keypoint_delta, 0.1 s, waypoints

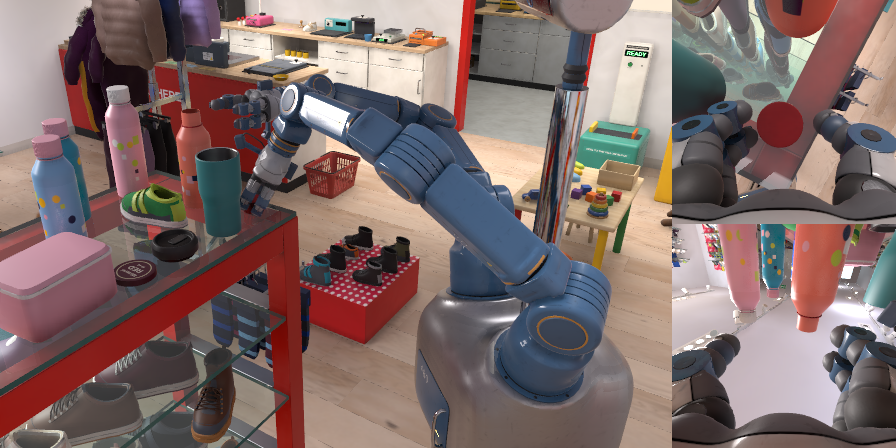R -222 381 1293, -81 0 -59, 59 0 -81, 81, tips 0 -52 116, 15 51 117, -15 51 117. L -163 524 1166, -47 88 3, 7 1 100, 54, tips 0 39 116, 15 -37 117, -15 -37 117. Camera 2033, 0 45 89, 100 0 0

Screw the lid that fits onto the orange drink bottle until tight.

R500500500503500496498500503t500501500i500500500m500500500 L500501499499499492500500511t500495500i500505500m500504500
